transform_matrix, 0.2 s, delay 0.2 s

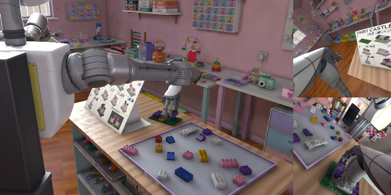R 569 -497 58, -1 1 -100, -86 51 1, 57, tips 13 14 134, 26 87 135, 7 87 135, -11 46 61. L 553 107 315, 0 0 -100, -100 0 0, 104, tips 9 10 133, 25 -112 135, 6 -113 135, -11 -113 131. Base. Camera -726 -490 634, 93 10 -36, 10 -99 0
right matrix: -0.514 -0.858 -0.009 0.569 -0.858 0.514 0.007 -0.497 -0.001 0.012 -1.000 0.058; gripper: 0.057; thumb: 0.013 0.014 0.134; index: 0.026 0.087 0.135; middle: 0.007 0.087 0.135; ring: -0.011 0.046 0.061
left matrix: 0.001 -1.000 -0.002 0.553 -1.000 -0.001 0.002 0.107 -0.002 0.002 -1.000 0.315; gripper: 0.104; thumb: 0.009 0.010 0.133; index: 0.025 -0.112 0.135; middle: 0.006 -0.113 0.135; ring: -0.011 -0.113 0.131
base: 0.000 0.000 0.000

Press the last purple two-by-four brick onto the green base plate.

right matrix: -0.514 -0.858 -0.003 0.572 -0.858 0.514 -0.002 -0.498 0.003 0.001 -1.000 0.056; gripper: 0.042; thumb: 0.015 0.060 0.120; index: 0.024 0.063 0.130; middle: 0.006 0.062 0.127; ring: -0.011 0.046 0.060
left matrix: 0.000 -1.000 -0.002 0.552 -1.000 0.000 0.000 0.107 0.000 0.002 -1.000 0.315
